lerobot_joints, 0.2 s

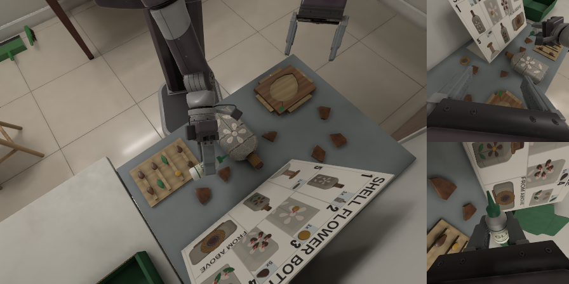R joints -31 50 53 52 52 -44 53, 616 10 119, 88 -10 -46, 47 19 86, 34. L joints 46 0 59 103 94 49 12, 413 312 245, 72 -34 -60, -52 -84 -16, 94. Torso joints 752. Base. Camera 780 1 675, -39 6 -92, 20 98 -2
{"right_j1.pos": -31.5, "right_j2.pos": 49.7, "right_j3.pos": 52.5, "right_j4.pos": 51.6, "right_j5.pos": 51.7, "right_j6.pos": -43.7, "right_j7.pos": 53.4, "right_grip.pos": 36, "left_j1.pos": 45.9, "left_j2.pos": -0.1, "left_j3.pos": 58.8, "left_j4.pos": 102.6, "left_j5.pos": 94.2, "left_j6.pos": 49.0, "left_j7.pos": 11.8, "left_grip.pos": 100, "t1.pos": 751.5, "forward.pos": 0.0, "left.pos": 0.0, "turn_left.pos": 0.0}

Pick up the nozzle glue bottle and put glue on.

{"right_j1.pos": -29.4, "right_j2.pos": 50.3, "right_j3.pos": 54.7, "right_j4.pos": 47.8, "right_j5.pos": 52.9, "right_j6.pos": -44.5, "right_j7.pos": 68.0, "right_grip.pos": 26, "left_j1.pos": 45.9, "left_j2.pos": -0.1, "left_j3.pos": 58.8, "left_j4.pos": 102.6, "left_j5.pos": 94.2, "left_j6.pos": 49.0, "left_j7.pos": 11.7, "left_grip.pos": 100, "t1.pos": 751.6, "forward.pos": 0.1, "left.pos": -0.1, "turn_left.pos": 0.0}
